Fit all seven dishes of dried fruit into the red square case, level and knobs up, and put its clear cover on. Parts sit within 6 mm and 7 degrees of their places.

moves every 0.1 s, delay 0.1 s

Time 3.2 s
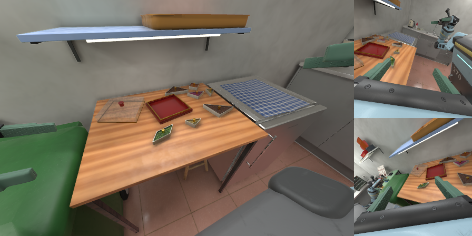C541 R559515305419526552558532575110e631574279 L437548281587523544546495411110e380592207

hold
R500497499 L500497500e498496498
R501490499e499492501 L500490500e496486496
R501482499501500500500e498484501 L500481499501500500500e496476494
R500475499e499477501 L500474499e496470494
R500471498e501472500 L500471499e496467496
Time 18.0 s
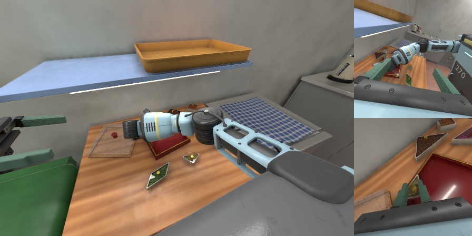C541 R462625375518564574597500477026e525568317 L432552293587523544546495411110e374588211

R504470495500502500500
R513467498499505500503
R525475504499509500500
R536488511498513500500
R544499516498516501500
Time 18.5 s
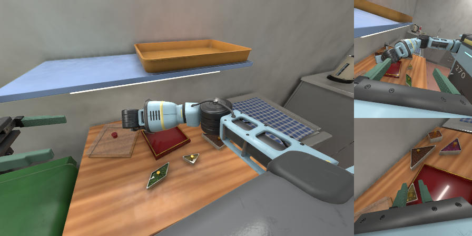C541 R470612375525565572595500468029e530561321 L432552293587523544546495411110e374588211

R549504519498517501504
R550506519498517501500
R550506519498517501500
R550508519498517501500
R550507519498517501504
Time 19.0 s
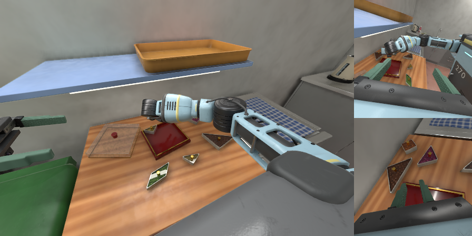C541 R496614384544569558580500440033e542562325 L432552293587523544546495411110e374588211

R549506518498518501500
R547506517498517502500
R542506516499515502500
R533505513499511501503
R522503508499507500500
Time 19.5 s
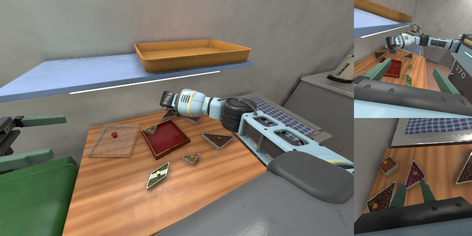C541 R521617394557572541558500419040e550563326 L432552293587523544546495411110e374588211

R513501504500504500500
R506500502500502500500
R502500501500501500500
R500500501
hold
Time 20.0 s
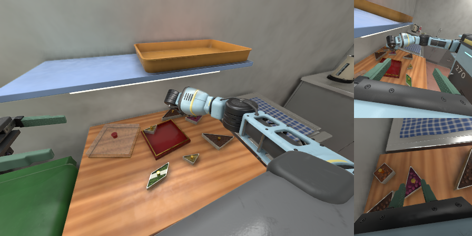C541 R526618395559572537553500415040e551564326 L432552293587523544546495411110e374588211

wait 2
R504504503
R509509506
R514515509
R515518511
R511518508
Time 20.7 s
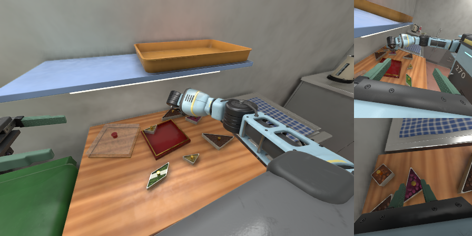C541 R530622398559572537553500415040e552566326 L432552293587523544546495411110e374588211

R505515503
R501509501
R500505500
hold
hold
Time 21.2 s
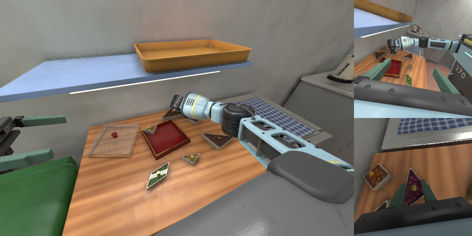C541 R533628400559572537553500416040e551568325 L432552293587523544546495411110e374588211

R500500500500500500460
hold
hold
hold
hold
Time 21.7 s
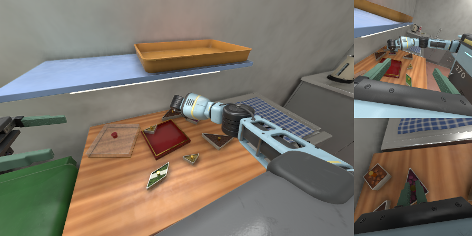C541 R533628400559572537553500415013e551568325 L432552293587523544546495411110e374588211

hold
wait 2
R500493500
R499484500
R499471500500499501500
R498462499500496500500
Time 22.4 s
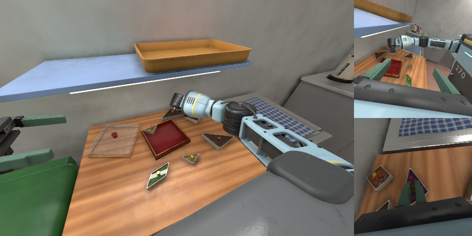C541 R532621400558572538554500416013e553565326 L432552293587523544546495411110e374588211

R495463499500491500500
R492471499500487500500
R491482498500484500500
R490491498500482500500
R489497498501482500500e520494500
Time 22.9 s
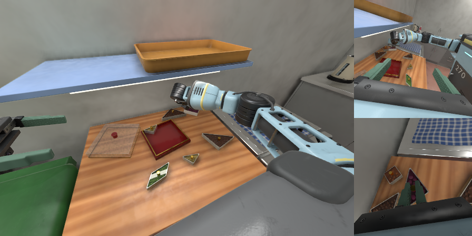C541 R529609399549572549571500429013e562559327 L432552293587523544546495411110e374588211

R488498498501482500500
R488500497500481500500
R488499498500481500500
R489500497500481500500
R489500497500481500500
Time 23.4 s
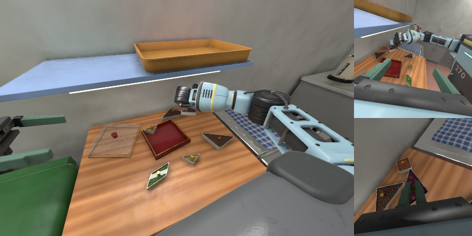C541 R522608398529572563591500458013e572556327 L432552292587523544546495411110e374588211

R488500497500481500500
R488500497500481500500
R489499497501481501500
R488499497501481501500
R488499497500481500500
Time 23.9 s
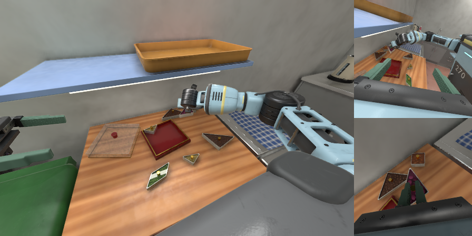C541 R516608396505572569600500493013e581556325 L432552292587523544546495411110e374588211

R488500497500481500500e511495497
R488500497500481500500
R489499497500482500500
R488500496500481500500
R488500497501481501500
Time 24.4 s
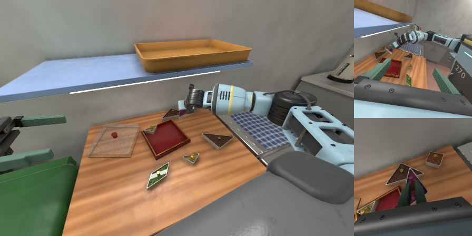C541 R510608394481572567596500527013e587555323 L432552293587523544546495411110e374588211

R489500496500481501500
R489500496500481500500
R488499497501481500500
R488500496500481500500e501495500
R489500496500481500500e499494501
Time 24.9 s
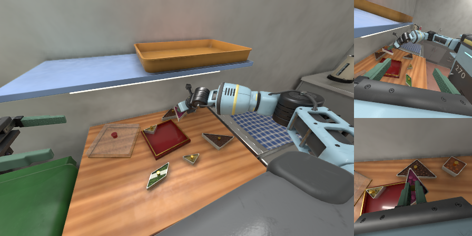C541 R503608392459572556580500560013e590555322 L432552293587523544546495411110e374588211

R488499496500481500500
R488500495500481500500
R489500495501481500500
R489500496501481500500
R489499496500481500500
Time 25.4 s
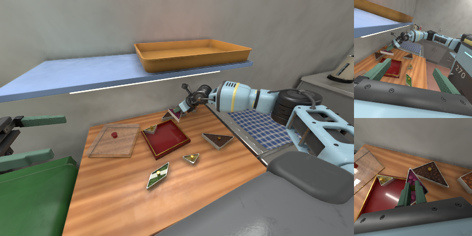C541 R497609390442572538555500584013e589554323 L432552293587523544546495411110e374588211

R488500495500481500500
R489500495501481500500
R489500495501481500500
R489500496500481500500
R489501495500480500500
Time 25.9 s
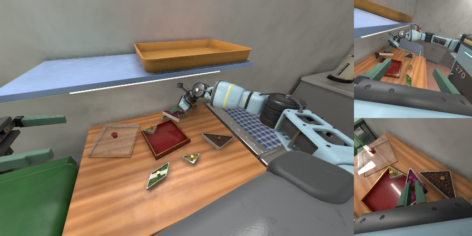C541 R491608387432572516523500597013e583559324 L432552293587523544546495411110e374588211

R489500495501481501500
R490502496501482500500
R491503497501484500500
R493506497500488500500
R495509498500492500500
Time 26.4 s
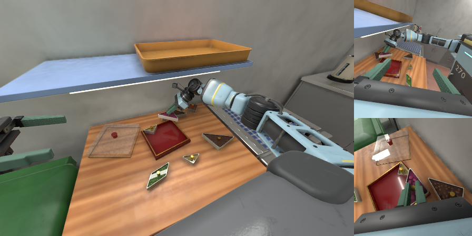C541 R485610385431572492488500599013e567563326 L432552293587523544546495411110e374588211

R498508499500496500500
R499505500
hold
hold
hold
R501507499
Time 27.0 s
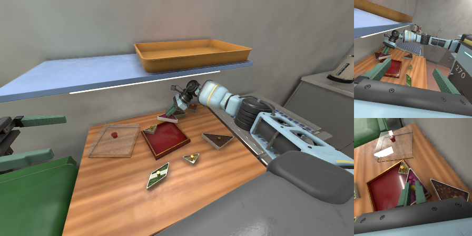C541 R485612385431572489485500599013e564564326 L432552293587523544546495411110e374588211

R501514498
R501519498
R500520499
R500520500
R500518502
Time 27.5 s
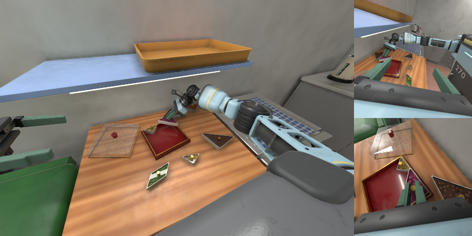C541 R485620384431572489485500599013e563568326 L432552293587523544546495411110e374588211

R501516503
R501513503
R501508502
R500505501
hold
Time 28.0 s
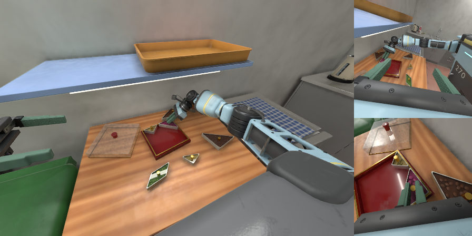C541 R485627385431572489485500599013e558571325 L432552293587523544546495411110e374588211

hold
hold
R501503500500500500513
hold
R501503500
hold
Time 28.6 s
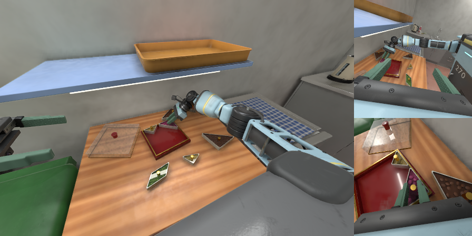C541 R485627385431572489485500599025e558571325 L432552293587523544546495411110e374588211

R501498501
R502493501
R505482502
R509470503500502500500
R514467507500505500500
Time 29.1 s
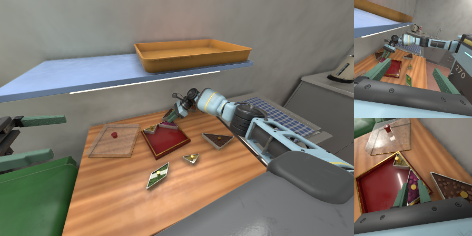C541 R487622386431572489485500599026e560569325 L432552293587523544546495411110e374588211

R517473511500509501500
R518484515500513502503
R519493518500516502500
R519500519500518502500
R519502519500518502500e520497497
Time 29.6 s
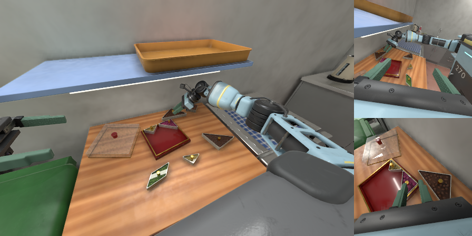C541 R496612393429570506508500600029e574565325 L432552293587523544546495411110e374588211

R519503519500518502503
R519501520500518502500
R519503519500517502500
R519503519501517502500
R519503519501518501503
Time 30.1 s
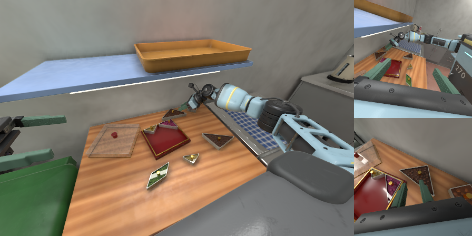C541 R506614404432567529540500592032e583564323 L432552293587523544546495411110e374588211

R519503519500518501500
R519502519501518501500
R519503520501518501500
R519503520501518502500
R520504519501518501500
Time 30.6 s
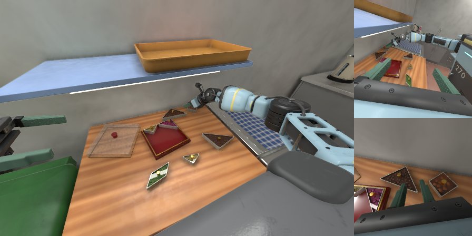C541 R517615414444565551568500573035e587561322 L432552293587523544546495411110e374588211

R520503519501518501504
R519502519501518501500
R518502518501517501500
R516502516501515501500
R513503512501512501500e493497502
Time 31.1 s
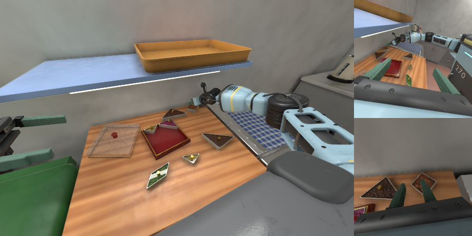C541 R527616424462563568587500549039e585558323 L432552293587523544546495411110e374588211

R510502509501509501500
R505500505500506500500
R502501502
R501499501500501500500
hold
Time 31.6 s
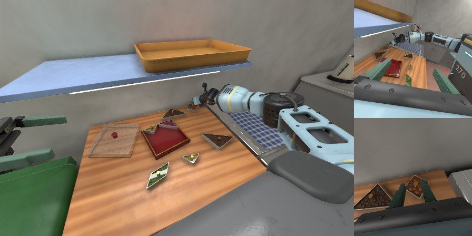C541 R530617428470562573593500538039e583557324 L432552293587523544546495411110e374588211

hold
hold
R499505504
R498511509
R497518514
R496522516
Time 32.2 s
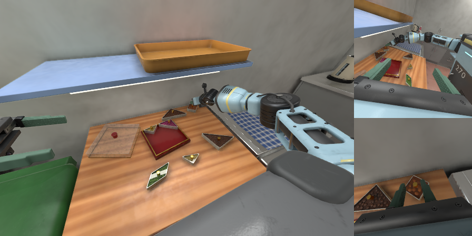C541 R530620430470562573593500538039e577561325 L432552293587523544546495411110e374588211

R497521512
R499517506
R501510502
R500505500
R500502500
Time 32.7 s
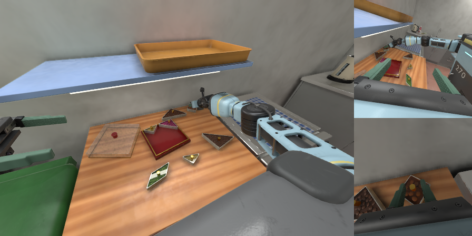C541 R529628434470562573592500538039e568568325 L432552293587523544546495411110e374588211

hold
hold
R500500500500500500461
hold
hold
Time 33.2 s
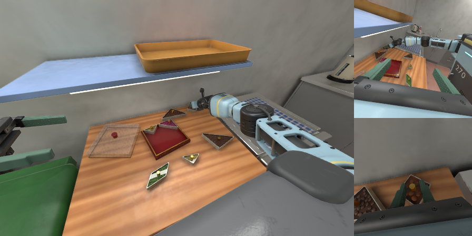C541 R529629434470562573593500538027e567569325 L432552293587523544546495411110e374588211

hold
hold
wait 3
R500494500
R500485500
R497472498
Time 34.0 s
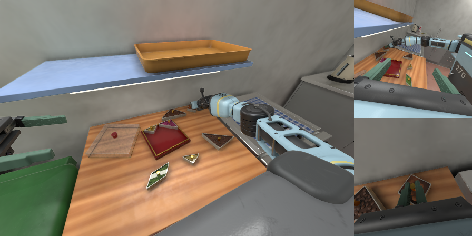C541 R529628434470562573593500538013e568568325 L432552293587523544546495411110e374588211

R493464492
R486464483500499500500
R478472473500498500500
R471484465499497500500
R467493461
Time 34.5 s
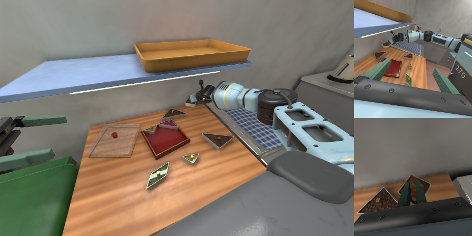C541 R523612428469562573592500539013e579554326 L432552293587523544546495411110e374588211

R466498459500498500500
R465499459501497501500e506500499
R465500459500497501500
R465500459499497500500
R465500459500497500500
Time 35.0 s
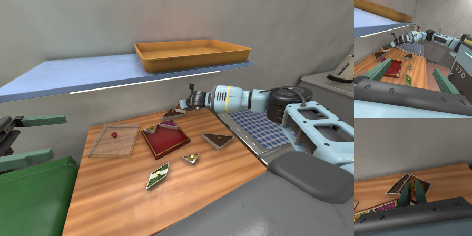C541 R503610403465562571590500544013e584553324 L432552293587523544546495411110e374588211

R465501458500497500500e490503502
R465501458500497500500e487501503
R466500460e484502504
R468504462499498500500e482506504
R471503466500498500500e483506503
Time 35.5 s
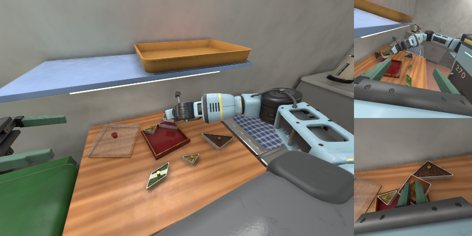C541 R487610383462562569588500548013e578555326 L432552293587523544546495411110e374588211

R480506475500498500500e486505502
R488509485
R494508493
R498505498
hold
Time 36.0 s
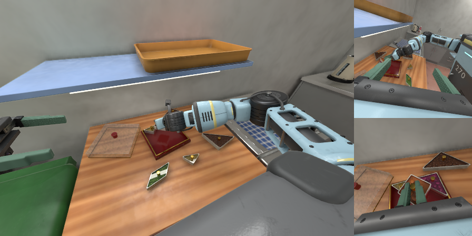C541 R477614371461562568587500550013e572558327 L432552293587523544546495411110e374588211

hold
hold
R499505501500499500500
R499512502
R499517501
R499518501
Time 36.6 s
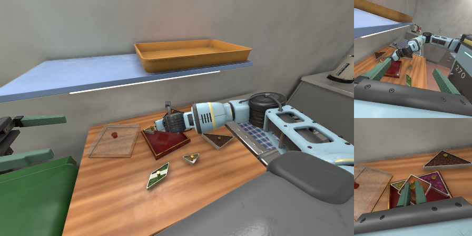C541 R477616372460562568586500551013e571559326 L432552293587523544546495411110e374588211

R498516503
R497514504
R496512505
R496510505
R498507503
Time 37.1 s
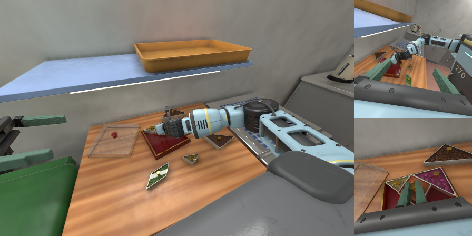C541 R475625374460562568586500551013e568565326 L432552293587523544546495411110e374588211

R499503501e497499500
R500501500e498497501
R500500500
hold
hold
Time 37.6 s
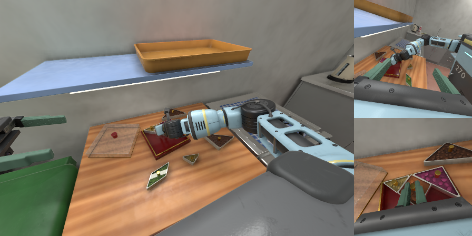C541 R475627374460562568586500551013e568565326 L432552293587523544546495411110e374588211

hold
hold
R500500500500500500513
hold
hold
hold
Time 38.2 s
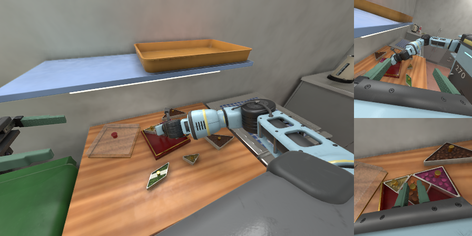C541 R475627374460562568586500551026e568565326 L432552293587523544546495411110e374588211

R501497499
R501492498
R502482495
R504473490500498500500
R505469482500495500500
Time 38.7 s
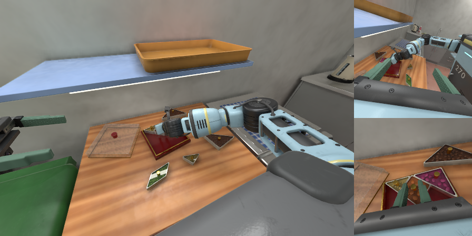C541 R475623373460562568586500551026e569563326 L432552293587523544546495411110e374588211

R506474471499490499500e521480499
R506483463499486499504e523484497
R505494459499484499500e523491496
R505503457499483499500e521497495
R505504457499483499500e519497495
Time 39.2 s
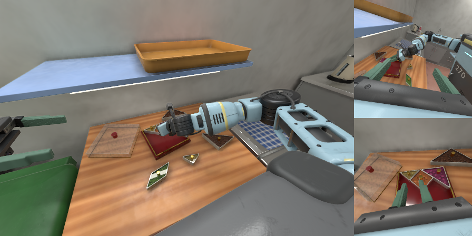C541 R478612355447563556573500569030e582555325 L432552293587523544546495411110e374588211

R505503457499483499504
R504505456499482498500
R504505457499482498500e513497495
R505505457499483499500e511495496
R505505457499483499504
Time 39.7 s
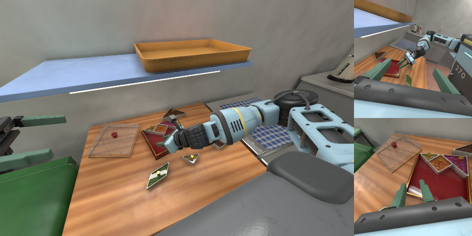C541 R481614334434565538550500587034e589554322 L432552293587523544546495411110e374588211

R505505457499483498500
R505503460500484498500
R505504465500485498500e506503497
R503503473499488499500
R502502482499493500500
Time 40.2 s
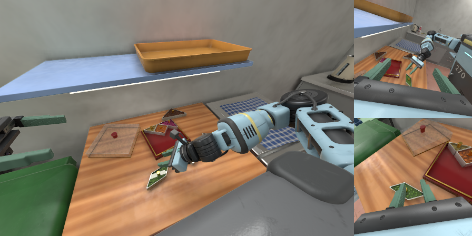C541 R484616312428568516521500598038e594554321 L432552293587523544546495411110e374588211

R501501489500496500500
R500501495
R500501498500499499500
hold
hold
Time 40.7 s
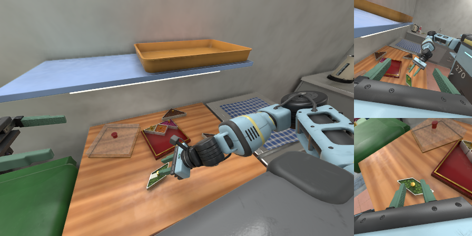C541 R484617306428568510514500599038e594554321 L432552293587523544546495411110e374588211

R496504500
R491510500
R487518499
R485523499e487527501
R489521499
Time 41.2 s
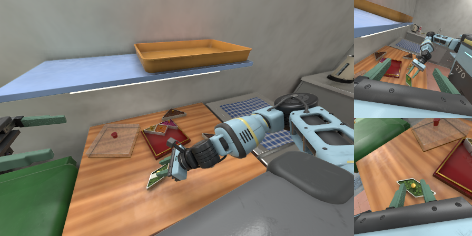C541 R481621306428569510513500599038e590558322 L432552293587523544546495411110e374588211

R496516500
R499510500e502515496
R500505500500500501500e504513496
Re503506498
hold
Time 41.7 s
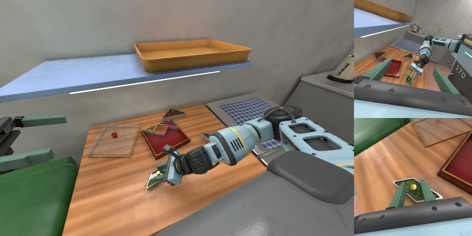C541 R478629305427568510513500599038e589568320 L432552293587523544546495411110e374588211

hold
R500500500500500500462
hold
hold
hold
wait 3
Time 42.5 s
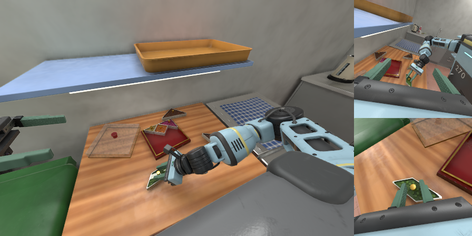C541 R478629305427568510513500599025e589568320 L432552292587523544546495411110e374588211

hold
hold
hold
R500494500
R500486500
R501474501500501500500
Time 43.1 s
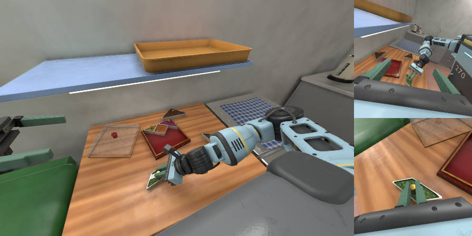C541 R478628305427568510513500599013e589568320 L432552292587523544546495411110e374588211

R502466503500503500500
R503464509500507500500e504479502
R505469515500511500500e504482501
R507478521500515500500
R508489524499517500500
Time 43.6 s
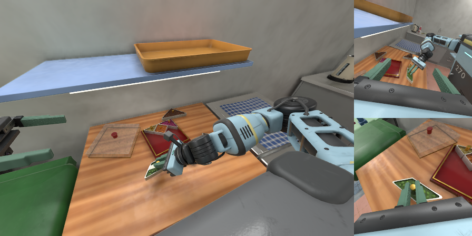C541 R479612309429568517523500597013e591559321 L432552293587523544546495411110e374588211

R508495525500518500500
R508499525500518500500
R508500525500518500500
R508500525500518500500e496502501
R509501524500518500500e494501502
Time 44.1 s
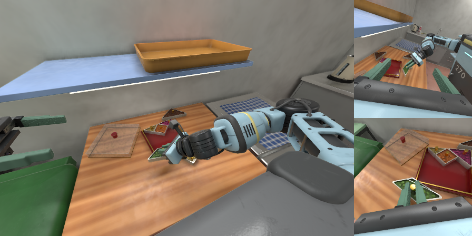C541 R484609323438568539554500584013e591561321 L432552293587523544546495411110e374588211

R509500525500518500500
R509500525500518500500
R508499525500517500500
R508501524500517500500
R509501524500518500500
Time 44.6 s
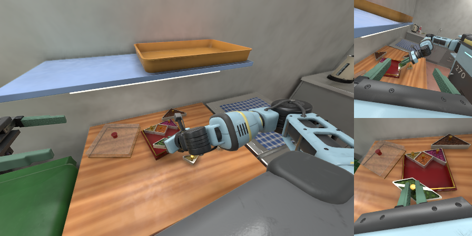C541 R488609336454568557578500562013e588562322 L432552293587523544546495411110e374588211

R509500524500518500500e488500504
R509500524500518500500e487499504
R509500524500518500500
R509500523500518500500
R509500523500518499500
